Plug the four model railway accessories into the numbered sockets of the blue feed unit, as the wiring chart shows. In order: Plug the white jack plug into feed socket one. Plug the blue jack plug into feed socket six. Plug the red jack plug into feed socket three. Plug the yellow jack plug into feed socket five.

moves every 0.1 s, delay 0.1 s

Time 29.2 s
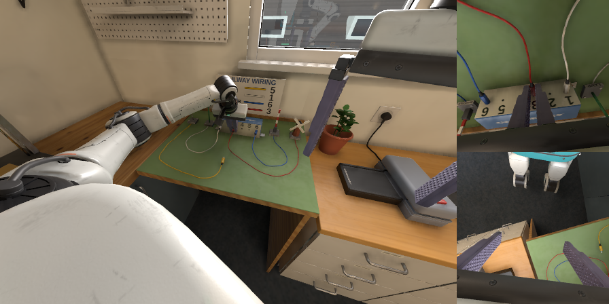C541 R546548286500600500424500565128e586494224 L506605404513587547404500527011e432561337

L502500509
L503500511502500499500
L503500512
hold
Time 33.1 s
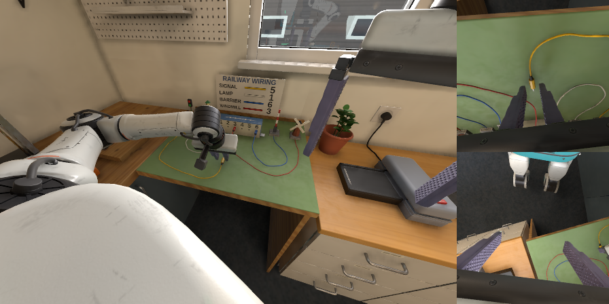C541 R546548286500600500424500565128e586494224 L493609358510587549402500519027e412559329

L500512503
L501509501
L500505500
hold
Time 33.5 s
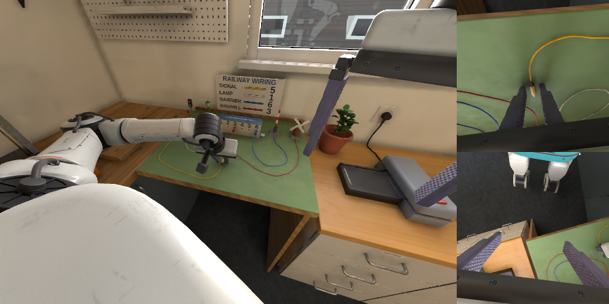C541 R546548286500600500424500565128e586494224 L493613359510587549402500520027e411560329

L500501500
L500500500500500500473
hold
hold
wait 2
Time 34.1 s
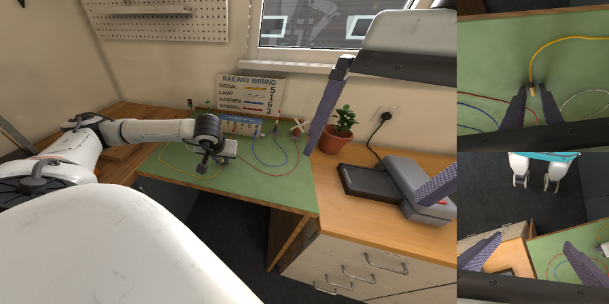C541 R546548286500600500424500565128e586494224 L493613359510586549402500520021e411560329

hold
hold
hold
L501491501
L502482502
